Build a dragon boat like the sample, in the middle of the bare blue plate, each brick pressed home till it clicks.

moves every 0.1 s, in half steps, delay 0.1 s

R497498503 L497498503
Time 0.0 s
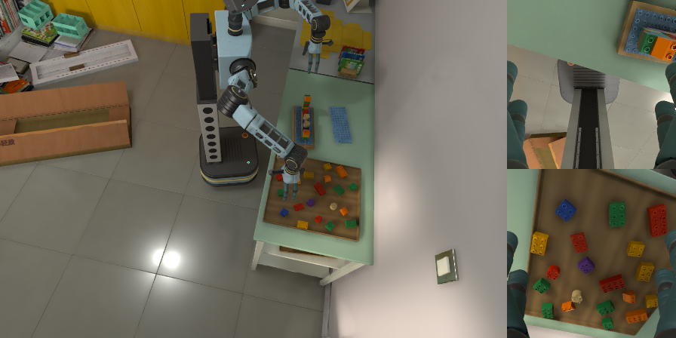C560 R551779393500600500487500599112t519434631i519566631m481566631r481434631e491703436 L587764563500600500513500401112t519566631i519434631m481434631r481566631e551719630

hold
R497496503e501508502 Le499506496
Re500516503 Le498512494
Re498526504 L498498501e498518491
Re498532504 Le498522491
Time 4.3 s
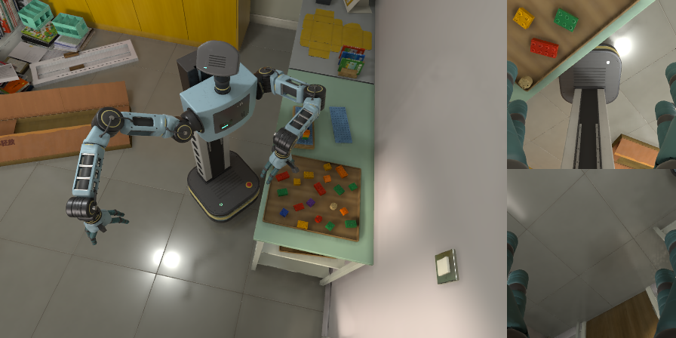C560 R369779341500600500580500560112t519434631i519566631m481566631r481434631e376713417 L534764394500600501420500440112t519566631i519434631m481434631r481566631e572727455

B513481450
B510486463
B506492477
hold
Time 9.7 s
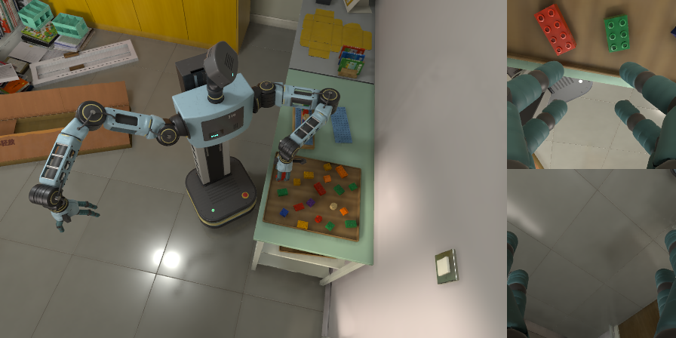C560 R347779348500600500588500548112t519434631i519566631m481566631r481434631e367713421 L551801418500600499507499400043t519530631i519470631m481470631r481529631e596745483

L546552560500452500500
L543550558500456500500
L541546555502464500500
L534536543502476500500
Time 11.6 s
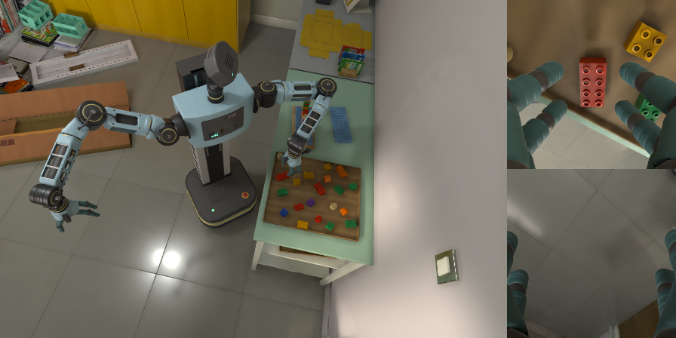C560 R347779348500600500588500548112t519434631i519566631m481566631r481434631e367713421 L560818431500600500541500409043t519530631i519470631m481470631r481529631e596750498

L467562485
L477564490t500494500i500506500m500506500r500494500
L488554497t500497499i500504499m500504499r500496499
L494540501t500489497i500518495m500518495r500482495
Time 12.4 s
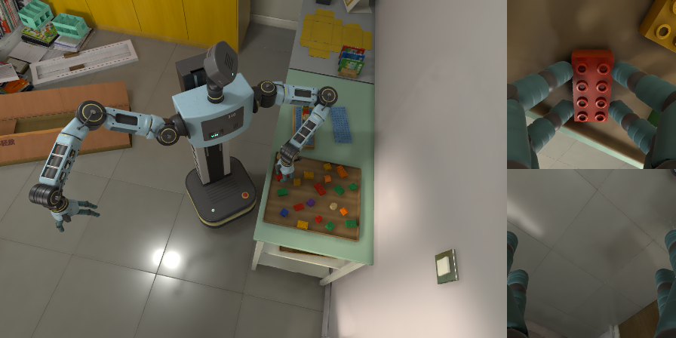C560 R346779348500600500588500548112t519434631i519566631m481566631r481434631e367713421 L556829429501600500541499409027t519522630i519479631m481479631r481522631e596753490

L502490502t500475489i500537479m500538479r500461478
L505476506i500537479m500537479
L519462514500498500500
L539460529500494500500
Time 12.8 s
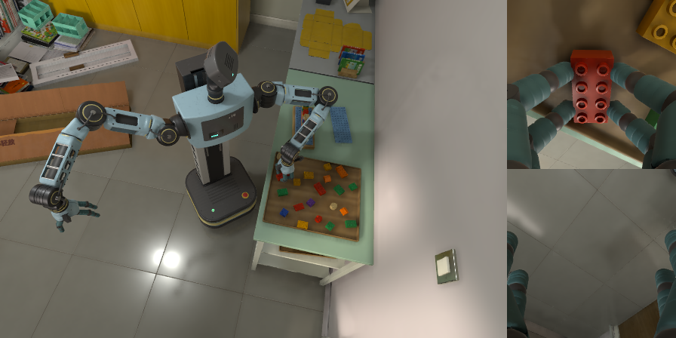C560 R347779348500600500588500548112t519434631i519566631m481566631r481434631e367713421 L556827429501600500541499409025t519521630i519480630m481479630r481520630e596752492

L567466548500484500500t500478490
L590476564500474500500
L607484577500468500500
L616490582500466500500
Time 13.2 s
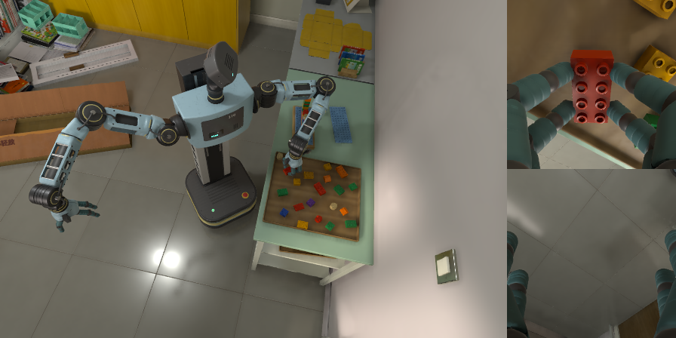C560 R347779348500600500588500548112t519434631i519566631m481566631r481434631e367713421 L571822440500600499553499415025t519521630i519480630m481479630r481520630e593751509

L618494588500464500500
L619498590502464500500
L617498594502464500500e444502589
L615498596502464498500e447504575
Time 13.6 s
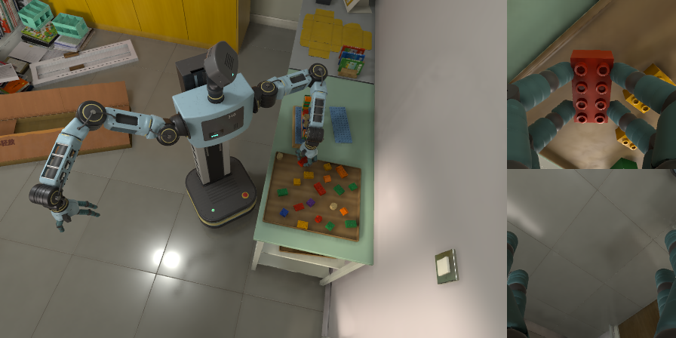C560 R347779348500600500588500548112t519434631i519566631m481566631r481434631e367713421 L588821452500600499567500426025t519521630i519480630m481479630r481520630e585750527

L611498598500464498500e446506569
L608498603500462498500e449504559
L604498607500462500500e452506551
L600498609502464500500
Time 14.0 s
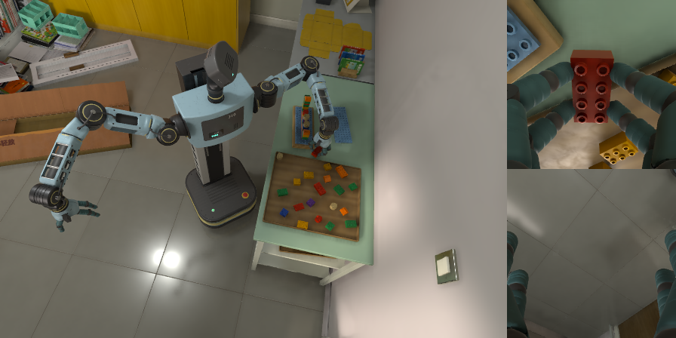C560 R347779348500600500588500548112t519434631i519566631m481566631r481434631e367713421 L606821468500600499581499442025t519521630i519480630m481479630r481520630e576751538

L595498614502464500500
L589498618502464498500
L583498623502464498500e465502529
L578498627502464498500e468504525
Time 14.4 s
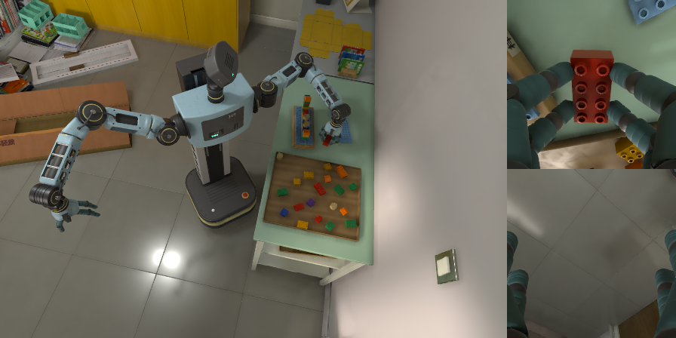C560 R347779348500600500588500548112t519434631i519566631m481566631r481434631e367713421 L622820489500600499592500461025t519521630i519480630m481479630r481520630e571751543

L570498630502464498500e476506518
L566498633502462498500e477502516
L562498633502462500500e483500512
L560498635502462500500e492504505
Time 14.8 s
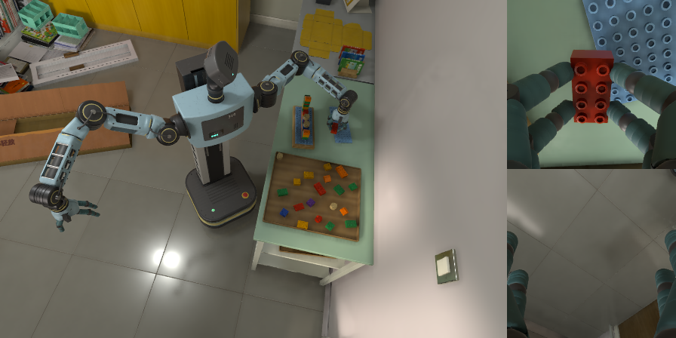C560 R347779348500600500588500548112t519434631i519566631m481566631r481434631e367713421 L632820508500600499598500479025t519521630i519480630m481479630r481520630e567752546

L556500629502466500500
R500500500 L553502620502468498500
L545506602502474498500
L538510583502480498500
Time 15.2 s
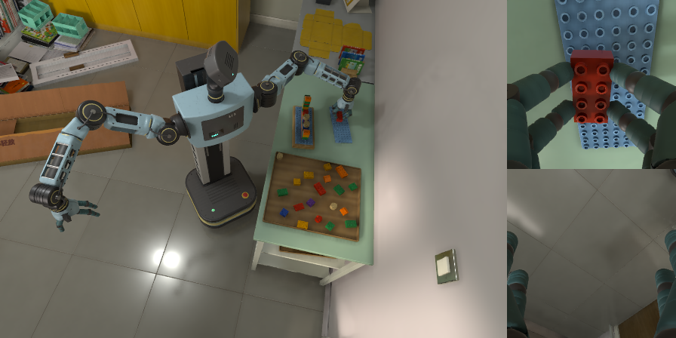C560 R347779348500600500588500548112t519434631i519566631m481566631r481434631e367713421 L641821530500600499600500498025t519521630i519480630m481479630r481520630e567752545

L525514554
L515520531
L507518511
L502514504
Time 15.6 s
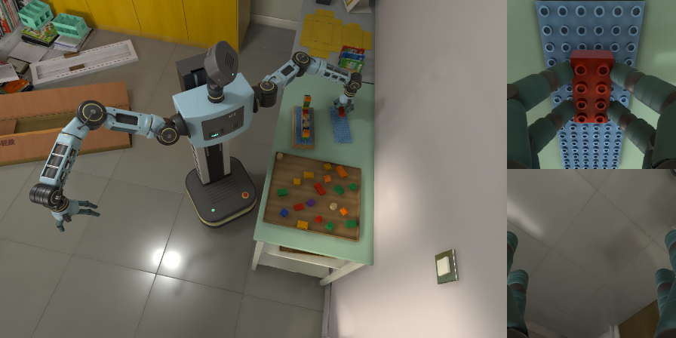C560 R347779348500600500588500548112t519434631i519566631m481566631r481434631e367713421 L643823535500600499600500502025t519521630i519480630m481479630r481520630e569753544

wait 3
L500500500
hold
hold
L496504500500498502500
L494510501500496502500
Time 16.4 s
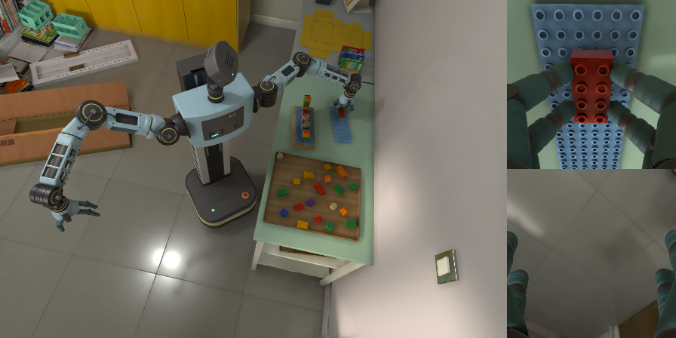C560 R347779348500600500588500548112t519434631i519566631m481566631r481434631e367713421 L644824535501600500600499502025t519521630i519480630m481479630r481520630e569753544

L494514501
L498514500
L500514500
L500512500
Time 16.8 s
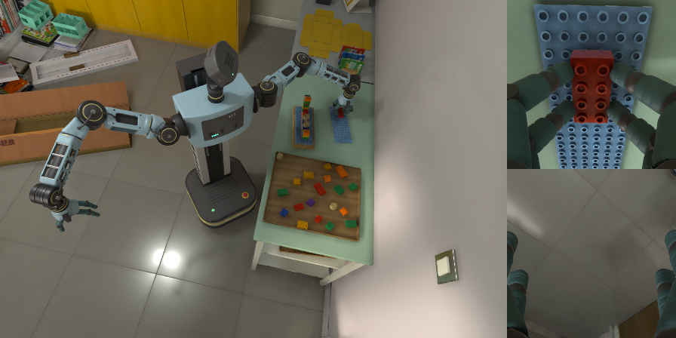C560 R347779348500600500588500548112t519434631i519566631m481566631r481434631e367713421 L643827535500600500600500504025t519521630i519480630m481479630r481520630e569753544

L500510500
L500508500e498512500
L500510500e502510498
L500510500
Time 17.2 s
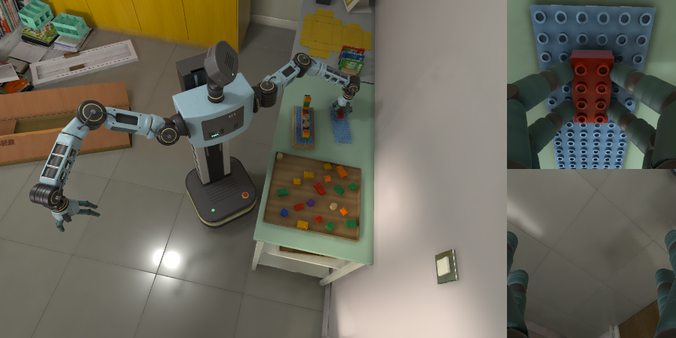C560 R347779348500600500588500548112t519434631i519566631m481566631r481434631e367713421 L643828535500600500600500504025t519521630i519480630m481479630r481520630e570754543

hold
hold
hold
hold
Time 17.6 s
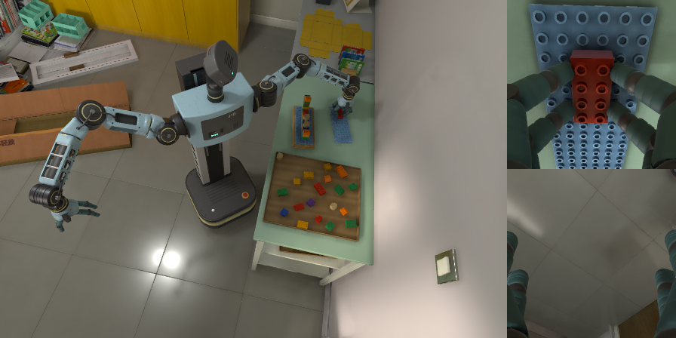C560 R346779348500600500588500548112t519434631i519566631m481566631r481434631e367712421 L643828535500600500600500504025t519521629i519480630m481479630r481520630e570754543

L500514500
L498522500
L498530500t500479491m500537478
L500534500
L500530500t500477490m500536480r500463479
hold
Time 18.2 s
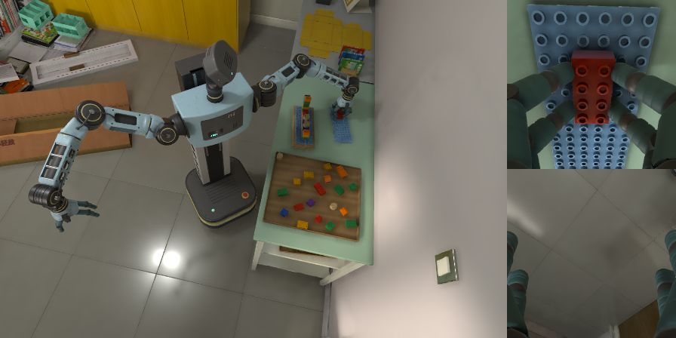C560 R346779348500600500588500548112t519434631i519566631m481566631r481434631e367712421 L643829535501600500600499504024t519522629i519481629m481480630r481521630e570755543

hold
hold
hold
L500516500
L500504500t500482493i500527487m500528487r500471486
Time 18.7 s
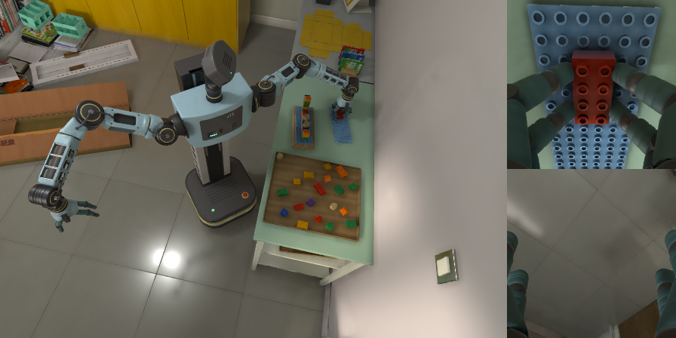C560 R346779348500600500588500548112t519434631i519566631m481566631r481434631e367712421 L643829535501600500600499504024t519522629i519481629m481480630r481521630e570755543

L500500500t500494498i500510497m500510497r500489497
L500500500t500501500i500499500m500499500r500501500
Lt500503500i500497500m500497500r500503500
L500498500t500501500i500500499m500500499r500501500
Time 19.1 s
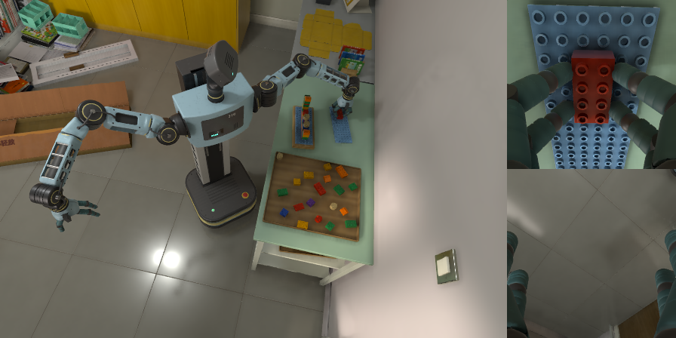C560 R347779348500600500588500548112t519434631i519566631m481566631r481434631e367712421 L643829535500600500600500504029t519524629i519478630m481478630r481523630e570754543

L500486500i500500499m500500499
L500470498
L497454486500498500500
L495444468500496500500i500501500m500501500e495492507
